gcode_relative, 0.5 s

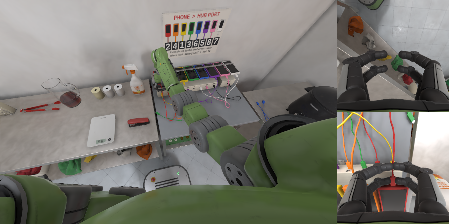R 671 -85 125, 0 0 -100, 0 100 0, 0, tips 18 -6 131, 18 6 131, -18 12 130, -18 -12 130. L 176 555 103, 0 0 -100, -71 71 0, 21, tips 18 18 131, 18 -18 130, -18 -19 130, -18 19 131. Base. Camera 100 -12 735, 52 -11 -85, -20 -98 0

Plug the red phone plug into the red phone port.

T1 G91 G1 X-0.6 Y0.5 Z-0.6 A0.0 B0.0 C0.0 S22.7
T1 M100 (thumb) -0.5 -37.3 21.7
T1 M100 (index) 0.0 47.8 33.2
T1 M100 (middle) 0.0 41.1 30.2
T1 M100 (ring) 0.0 -40.6 30.3
T2 G91 G1 X-0.6 Y0.0 Z0.1 A0.0 B0.0 C0.0 S20.4
M100 (base) 0.4 0.0 0.0
